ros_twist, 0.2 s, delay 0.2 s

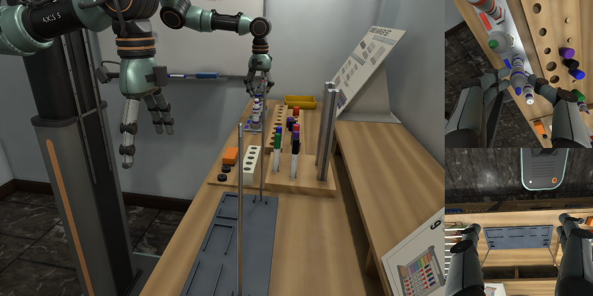R 243 -241 998, 0 0 -100, 0 100 0, 126, tips 0 -75 146, 12 74 147, -12 74 147. L 367 432 928, 0 -1 -100, 90 -45 0, 29, tips 0 24 145, 12 -22 146, -12 -23 146. Base. Camera 487 -690 1201, -21 89 -41, 97 22 -2

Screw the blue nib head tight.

right_twist: {linear: {x: 0.000, y: 0.000, z: 0.000}, angular: {x: 0.00, y: 0.00, z: 0.00}}
right_gripper: {position: 0.126}
right_thumb: {thumb_x: 0.000, thumb_y: 0.000, thumb_z: 0.000}
right_index: {index_x: 0.000, index_y: 0.000, index_z: 0.000}
right_middle: {middle_x: 0.000, middle_y: 0.000, middle_z: 0.000}
left_twist: {linear: {x: -0.003, y: 0.002, z: 0.000}, angular: {x: 0.03, y: -0.02, z: -0.04}}
left_gripper: {position: 0.022}
left_thumb: {thumb_x: 0.000, thumb_y: -0.020, thumb_z: 0.000}
left_index: {index_x: 0.000, index_y: 0.023, index_z: 0.000}
left_middle: {middle_x: 0.000, middle_y: 0.022, middle_z: 0.000}
cmd_vel: {linear: {x: 0.000, y: 0.000}, angular: {z: 0.00}}
